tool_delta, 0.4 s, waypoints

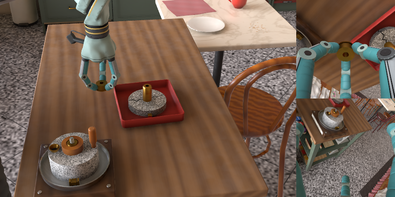R -353 462 409, 59 39 70, 77 -1 -64, 142, tips 0 -82 147, 71 41 147, -71 41 147. L -126 577 903, 1 100 1, 2 -1 100, 25, tips 0 21 146, 18 -10 146, -17 -10 146. Base. Camera 1589, 0 57 82, 100 0 0

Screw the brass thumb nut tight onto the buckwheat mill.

R500500500 L546326460500501470485t500483492i479512488m521512487 B500500500
